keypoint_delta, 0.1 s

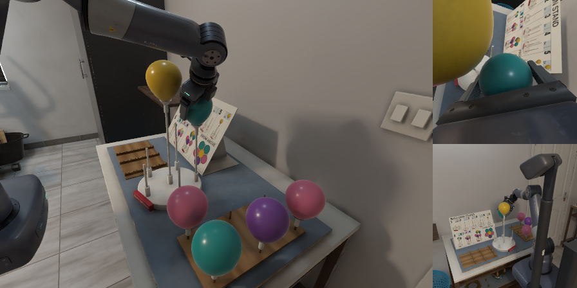R -59 184 629, -20 78 59, 55 -40 73, 98. Base. Camera 1340, 2 45 90, 100 -5 0

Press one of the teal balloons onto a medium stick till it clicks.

R500502500504497505496504494 B500500500
